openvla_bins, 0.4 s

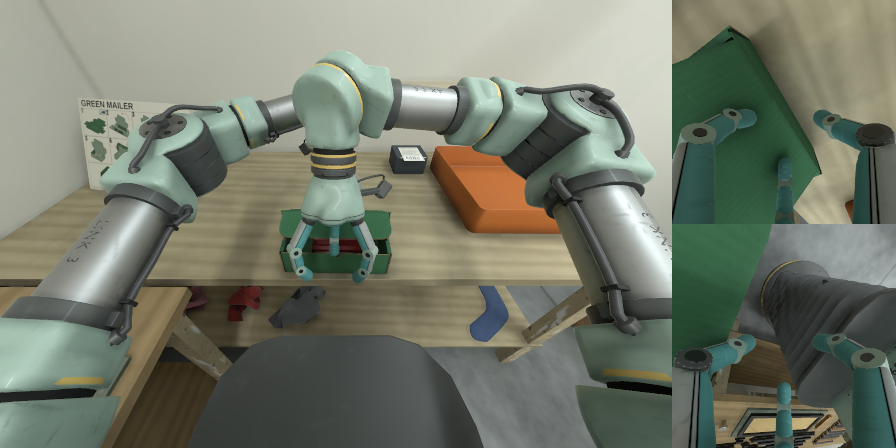R -5 66 368, -1 90 44, -3 44 -90, 73, tips 0 -44 146, 38 23 147, -39 22 147. L 2 -63 578, 0 74 67, 2 -67 74, 73, tips 0 45 146, 38 -21 146, -39 -21 146. Base. Head 0 42. Camera 456, 0 -74 -67

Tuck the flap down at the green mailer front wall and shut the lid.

128 142 148 138 128 128 132 128 128 128 128 128 128 128 128 128 128 129 128 128 129 129 134 128 128 128 129 128 127 127 127 128 128 128 128 128 128
